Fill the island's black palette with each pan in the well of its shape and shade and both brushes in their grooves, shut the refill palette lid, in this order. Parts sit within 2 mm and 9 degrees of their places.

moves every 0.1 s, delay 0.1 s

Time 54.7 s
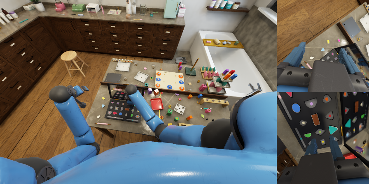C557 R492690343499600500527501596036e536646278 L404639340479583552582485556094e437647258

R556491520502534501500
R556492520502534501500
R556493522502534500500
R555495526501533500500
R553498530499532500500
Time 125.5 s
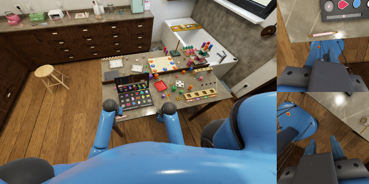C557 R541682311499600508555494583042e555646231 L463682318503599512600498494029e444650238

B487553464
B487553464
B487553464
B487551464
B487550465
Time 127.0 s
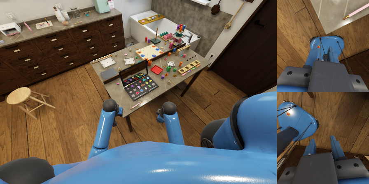C557 R541682311499600508555494583042e556646231 L463682318503599512600498494029e445650238

B494524484
B494521486
B495517488
B496513491
B497510493
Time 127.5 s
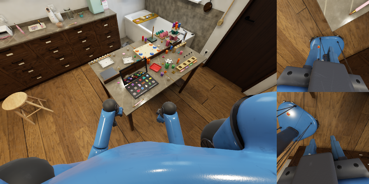C557 R541682311499600508555494583042e556646231 L463682318503599512600498494029e445650238

B498507496
hold
hold
hold
hold
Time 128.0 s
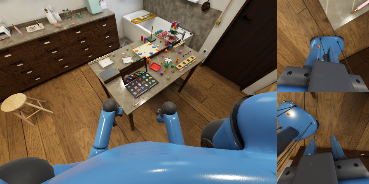C557 R541682311499600508555494583042e556646231 L463682318503599512600498494029e445650238

hold
hold
hold
B500502497
B501506493
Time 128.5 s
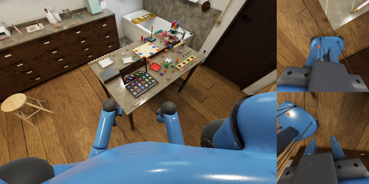C557 R541682311499600508555494583042e556646231 L463682318503599512600498494029e445650238

B502511487
B503516481
B504521475
B505525470
B506529464
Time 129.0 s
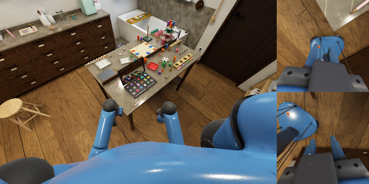C557 R541682311498600508555494583042e555646231 L463682318503599512600498494029e444650237

B507533459
B508537454
B509540450
B510544446
B511548441
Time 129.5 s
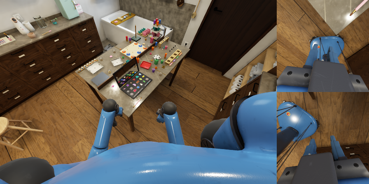C557 R541682311498600508555494583042e555646231 L463682318503599512600498494029e444650238

B512551437
B513553433
B513556430
B514559427
B515561424
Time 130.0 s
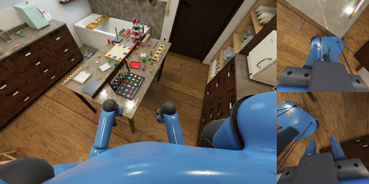C557 R541682311499600508555494583042e555646231 L463682318503599512600498494029e444650238

B516563421
B516564420
B516565419
B516566417
B517567417
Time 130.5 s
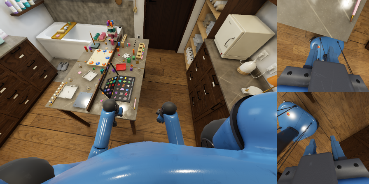C557 R541682311499600508555494583042e556646231 L463682319503599512600498494029e445650238

B517568416
B517568416
B517567416
B517566418
B516565418
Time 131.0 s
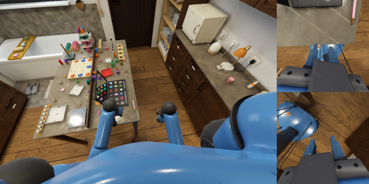C557 R541682311499600508555494583042e556646231 L463682319503599512600498494029e445650238

B515564420
B515562423
B515560425
B514558427
B513556430
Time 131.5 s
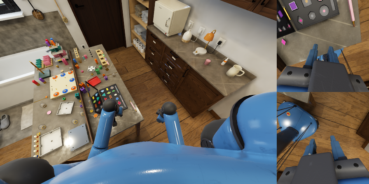C557 R541682311499600508555494583042e556646231 L463682319503599512600498494029e445650238

B512553434
B512550438
B511547442
B510544446
B508540450
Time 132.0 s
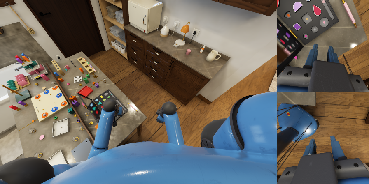C557 R541682311499600508555494583042e556646231 L463682318503599512600498494029e445650238

B507536455
B507532460
B506528465
B504524471
B503519476
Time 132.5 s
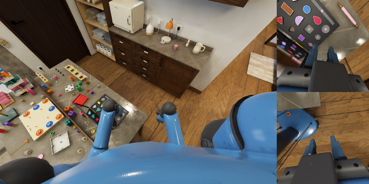C557 R541682311499600508555494583042e556646231 L463682318503599512600498494029e445650238

B503515482
B502510488
B501506493
hold
hold
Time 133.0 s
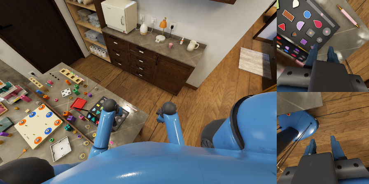C557 R541682311499600508555494583042e556646231 L463682318503599512600498494029e445650238

hold
hold
hold
hold
R505500500500502500500 L491494499501499500500
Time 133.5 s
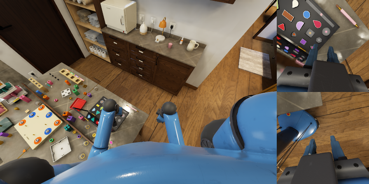C557 R541682311499600508555494583042e555646231 L463682318503599512600498494029e444650238

R511500501500505500500 L480487498502498500500
R518499501500510500500 L468480497506495500500
R523499501500514500500 L457474496509491501500
R520500501500511500500 L451470495510488502500
R514500501500507499500 L449468494511485503500
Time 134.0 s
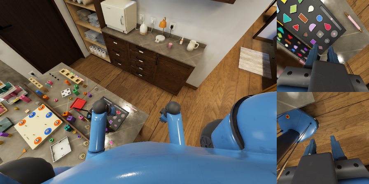C557 R548682311499600508566495575042e552646230 L450674317502598521600498502029e444649233

R507500501 L448468495511483504500
L447470495509482505500
L446474492507481505500
L444479488506480505500
L443484484504479505500
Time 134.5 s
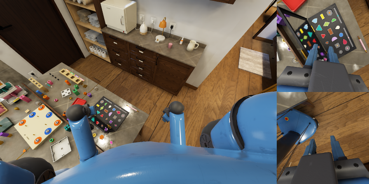C557 R552682312500600508571494570042e550646230 L421658314487592536595501533029e447649230

L442489481503478504500
L442493479502477503500
L443496478501477502500
L443497477500478501500
L442498477500478501500
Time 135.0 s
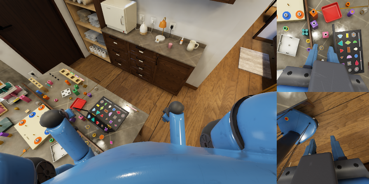C557 R552682312501600508571494570042e550646230 L390652304467589532574503568029e446650236

L442498476501478500500
L443498474502478499500
L444498473502479499500
L443497472502480498500
L443497471502482497500
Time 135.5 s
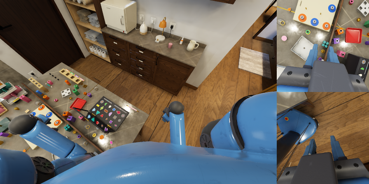C557 R552682312500600508571494570042e550646230 L359651290459589519541500591029e435649245

L444497471501483497500
L444497471501484497500
L444496471502486496500
L446495471501489495500
L450494472500492495500
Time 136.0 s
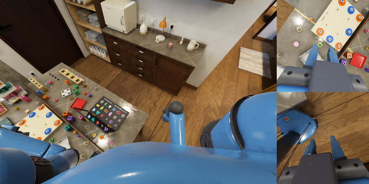C557 R552682312500600508571494570042e550646230 L328649275461591510512494599029e412643249

L462495478500496497500
L475496485
L487498493500499500500
hold
L500499501500500500500
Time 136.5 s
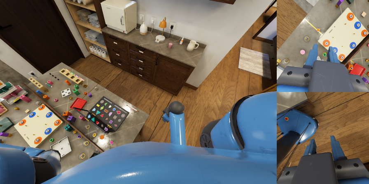C557 R552682312501600508571494570042e550646230 L310648265465593507504494600029e397635247

hold
hold
R500503500e499504500 L500504500e500504500
R500509500e499510500 L500510500e500510500
R500516500e500517500 L500516500e500517500
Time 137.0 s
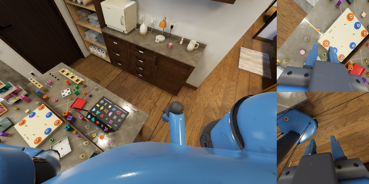C557 R552682312501600508571494570042e550646230 L310647265465593507504494600029e396635247

R500522500e500520499 L500521500e501521500
R500526500e500520498 L500526500e503523500
R500523500e499520498 L500524500e502521500
R500520499e499520499 L500520500e500520500
R500520499e499520499 L500519500e500520500
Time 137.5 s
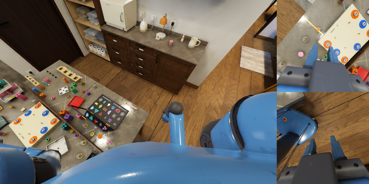C557 R552684312501600508571494570042e550645230 L310649265465594507504494600029e397636247

R500521500e500520500 L501520500e500521500
R500520500e500520500 L501519500e500520500
R500518500e499520500 L500518500e499519500
R500518500e499520500 L500519500e499519500
R500520500e499520500 L500520500e500520500
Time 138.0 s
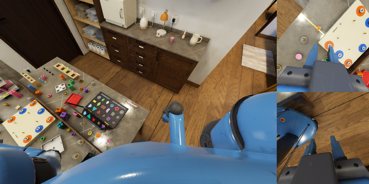C557 R552684311501600508571494570042e550645229 L310649265465593507504494600029e397636247

R500520500e499520500 L500519500e500520500
R500517500e499520501 L500517500e499519500
R500512500e499520502 L500512500e497517501
R500506500e499512501 L500505500e498510501
L500501500
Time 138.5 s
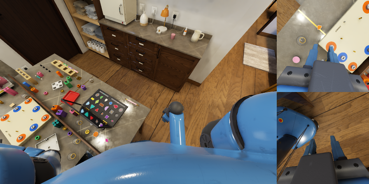C557 R552683312501600508571494570042e550646230 L310648265465594507504494600029e397635247

hold
hold
hold
L495503499497506498500
L489505498494514496500
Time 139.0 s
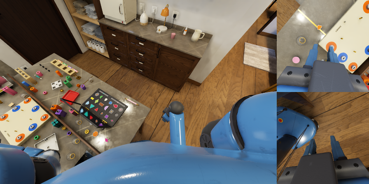C557 R552682312501600508571494570042e550646230 L310647265465593507504494600029e396635247

L483507497491524494500
L480509496489533491500
L480509496489539489500
L480509496490542488500
L480509496492541489500
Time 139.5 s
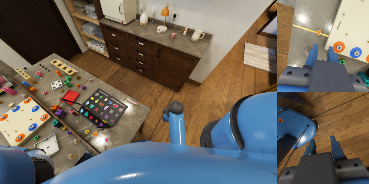C557 R552682312501600508571494570042e550646230 L301652263482598504552506585029e384625248

L481509497494537490500
L485507497497526493500
L490504498499515496500
L495502499
hold
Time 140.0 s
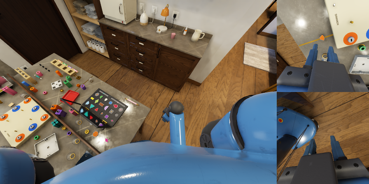C557 R552682312501600508571494570042e550646230 L292656262500600500590500543029e370609249

L501500500500500500500
hold
L500500500500501500505
L500495499500504500500
L500491499500509500500
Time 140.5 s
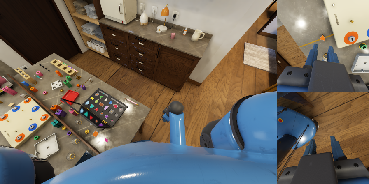C557 R552682312501600508571494570042e550646230 L291656262500600500592500540029e369608249

L501495498500518500500
L501504497500526500500
L501517497500529500500
L501529499500527500500
L500537500500517500500
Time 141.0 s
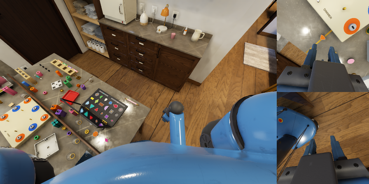C557 R552682312501600508571494570042e550646230 L292659261500600500600500500034e370609249

L500539500
L500532500500501501500
L500522500
L500513500
L500508500
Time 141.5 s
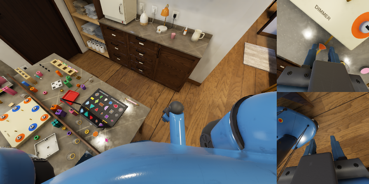C557 R552682312501600508571494570042e550646230 L292676261500600500599500489034e371610249

L500504500
hold
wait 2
L500500500500500500484
hold
L500499500
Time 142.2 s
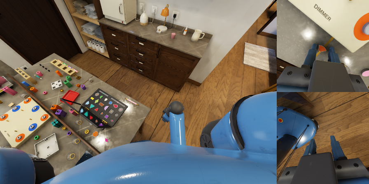C557 R552682312501600508571494570042e550646230 L292678261500600500599500489034e370610249

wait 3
L500500500500500500496
hold
hold
L500489500
L500476500
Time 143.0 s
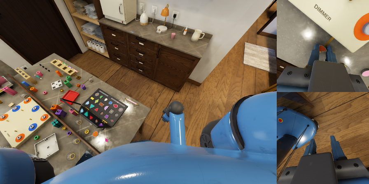C557 R552682312501600508571494570042e550646230 L292677261500600500599500489021e370610249

L499460501
L499450502
L503450506501499502500
L508459511502499506500
L516476519504498510500
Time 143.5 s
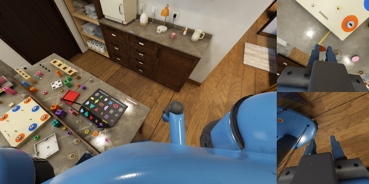C557 R552682312501600508571494570042e550646230 L292654263496600501599504490021e371611249

L524489527505498512500
L532496535505497512500
L536497541506497511500
L536498541506497509500
L534498538505498508500
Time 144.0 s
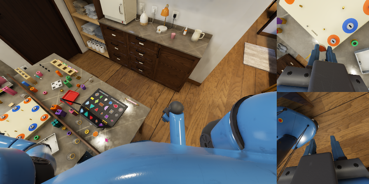C557 R552682312501600508571494570042e550646230 L308648280475596510597526496021e388628253

L525499528503499506500
L516499518502499503500
L507500509
L502501503
hold
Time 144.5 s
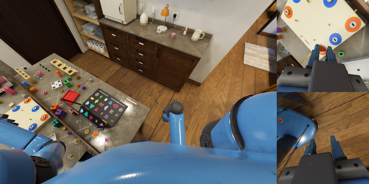C557 R552682312501600508571494570042e550646230 L318647291467594513594533500021e399635257

hold
R501499500
R501496500e499497500 L500496500e500497500
R500491500e500491500 L500490500e500491500
R500485500e500484500 L500485500e501485500
R500480500e500480500 L500480499e500481500
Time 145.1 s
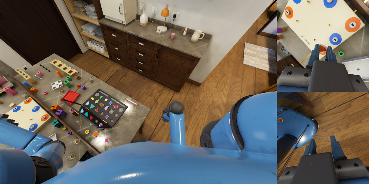C557 R552682311501600508571494570042e550646230 L318647291467594513594533500021e399635257

R500475500e500480501 L500475499e499478500
R500474500e500480502 L500474500e498478501
R500477500e500480501 L501477500e499479500
R500480500e500480500 L501479500e500480500
R500480500e500480499 L500480500e500480500
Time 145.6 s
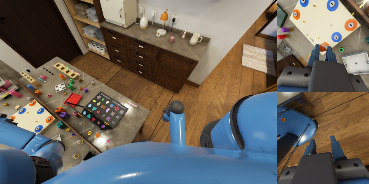C557 R552680312501600508571494570042e550646231 L318646291467594513594533500021e398635257

R500480500e499480500 L500480500e500480500
R500481499e499480499 L500481500e501481500
R500481500e499480499 L500481500e501481500
R500481500e500480499 L500481500e501480500
R500480500e500480500 L500480500e500480500
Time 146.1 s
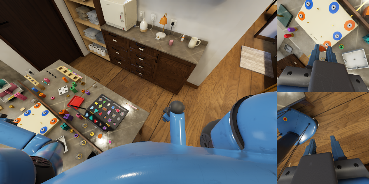C557 R552680312501600508571494570042e550646231 L318646291467594513594533500021e399635257

R500480500e499480500 L500480500e500480500
R500480500e499480500 L500480500e500480500
R500480500e499480499 L500480500e500480500
R500482500e499480499 L500482500e501481499
R500488500e499480497 L500487500e503483499
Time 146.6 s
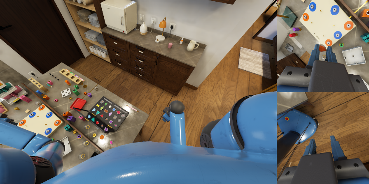C557 R552681312501600508571494570042e550646231 L318646291467594513594533500021e399635257

R500494499e499488498 L500494499
hold
hold
R500499501 L500498501
hold
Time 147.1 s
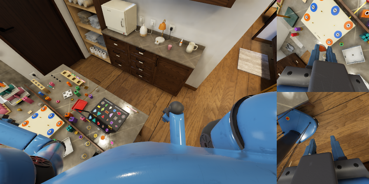C557 R552682311501600508571494570042e550646230 L318648291467594513594533500021e399635257

hold
B494499503
B482497510
B467495518
B455493525
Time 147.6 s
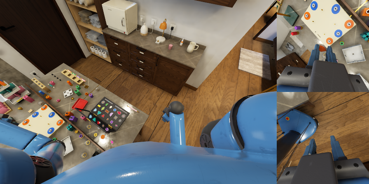C558 R552683311501600507571494571042e551645228 L318648290468594513594533499021e400635254

B447492529
B445491530
B450492527
B460494522
B474496515
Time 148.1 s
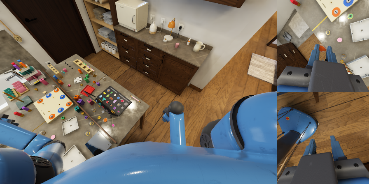C557 R552682313501600508571494570042e550646233 L318647292467593514594533500021e399635260

R499502507 B490498507
hold
hold
hold
hold
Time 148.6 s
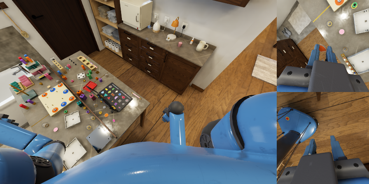C558 R552682311501600508571494570042e550646229 L318648291467594513594533500021e399635256

hold
hold
hold
hold
hold
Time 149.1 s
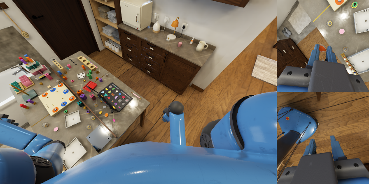C557 R552682312500600508571494570042e550646231 L318647291467594514594533500021e399635258

L507502509500499500500
L516504517501498499500
L527506527501496498500
L536507537502493498500
L543509544503490498500
